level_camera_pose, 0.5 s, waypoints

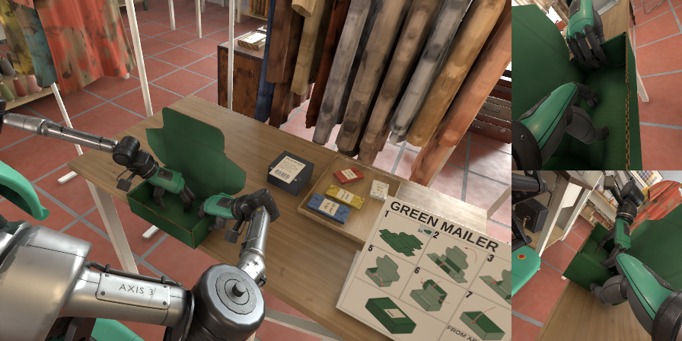R -78 679 523, -22 97 12, -84 -25 49, 4, tips 16 43 121, 21 61 125, 4 62 124, -12 64 121, -28 65 109. L -195 697 603, 0 100 0, -100 0 -1, 53, tips 15 -13 124, 23 -82 125, 6 -81 125, -9 -41 65, -22 -39 58. Base. Camera 714, 5 66 75, 100 -7 0
R481670381478597512416475549004t500500500i500500500m500500500r500500500l500500500 L451674401500600500400500499053t500500500i500500500m500500500r500500500l500500500 B500500500

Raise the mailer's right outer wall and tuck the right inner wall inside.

R480670382493600504414492551007t500499500i500502500m500502499r500503500l500503500 L450678401500600500400500499055t500501501i500499500m500499500r500500499l500500499
